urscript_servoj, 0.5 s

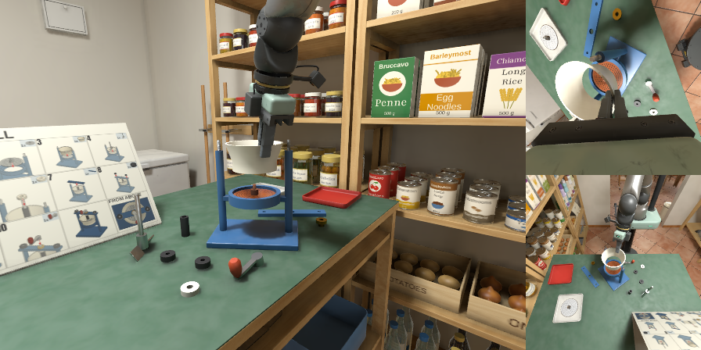R joints 33 20 12 108 -9 34 -81, 541 -216 213, 30 -14 -94, -86 40 -33, 4. Torso joints 578. Base. Camera 166 212 292, 65 -73 -22, -75 -66 -2
servoj([0.5714, 0.3502, 0.2040, 1.8821, -0.1518, 0.5872, -1.4104])
rq_move(246)
set_torso([0.578])
set_base([0.000, 0.000, 0.0000])

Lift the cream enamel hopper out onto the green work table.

servoj([0.4876, 0.2465, 0.1976, 1.7775, -0.1780, 0.7986, -1.2419])
rq_move(255)
